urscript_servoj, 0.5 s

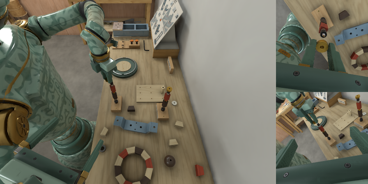R joints -2 51 73 136 -85 111 -30, 261 -328 392, 54 77 -33, 73 -63 -28, 110. L joints 108 5 -83 100 -117 118 85, 367 -47 257, 0 1 -100, 47 -88 0, 24. Torso joints 337. Base. Camera 367 -473 705, 19 56 -81, 95 -32 0
servoj([-0.0269, 0.8841, 1.2826, 2.3789, -1.4811, 1.9409, -0.5323]) # right
rq_move(0) # right
servoj([1.8914, 0.0851, -1.4538, 1.7468, -2.0485, 2.0591, 1.4843]) # left
rq_move(199) # left
set_torso([0.337])
set_base([0.000, 0.000, 0.0000])

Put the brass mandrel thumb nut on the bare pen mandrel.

servoj([1.8787, 0.1017, -1.4707, 1.7354, -2.0540, 2.0447, 1.4612]) # left
rq_move(210) # left
set_base([0.000, 0.000, 0.0001])
